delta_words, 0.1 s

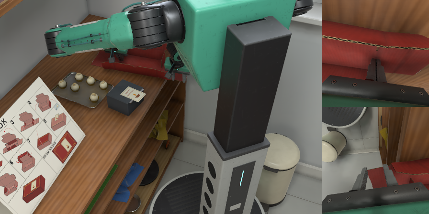R 76 1155 1396, 7 96 27, -96 -1 28, 40. L -200 1163 1564, 12 91 41, -96 0 28, 1. Base. Camera 1999, 0 69 72, 100 1 0

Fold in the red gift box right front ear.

R left 21 down 3 near 20 tipaway 0 L down 12 away 1 tipnear 1 close 1 B500500500
